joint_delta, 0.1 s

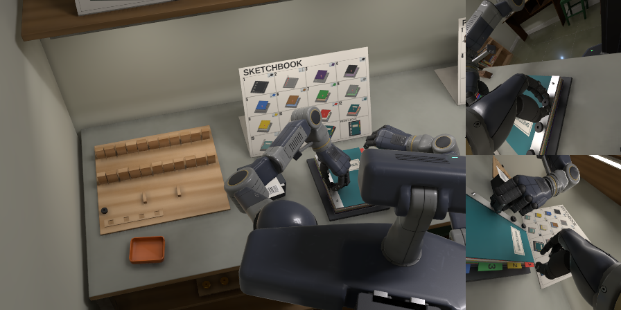R joints 2 49 -19 42 78 -61 -98, 659 27 96, 38 41 -83, 4 89 46, 9, tips 15 30 124, 15 64 126, 6 44 74, -10 40 66, -21 39 60. L joints 27 61 -67 51 90 -90 -94, 529 131 62, 0 0 -100, 38 93 0, 13, tips 14 -33 124, 24 -62 125, 6 -61 125, -10 -43 56, -22 -42 51. Torso joints 602. Base. Camera -494 141 1422, 61 18 -77, 23 -97 -4

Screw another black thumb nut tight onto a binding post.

R500499500502500500501500t500500500i500500500m500500500r500500500l500500500 L586441502638432598715503t501502500i500497500m500498500r499500500l501501501 B500500500
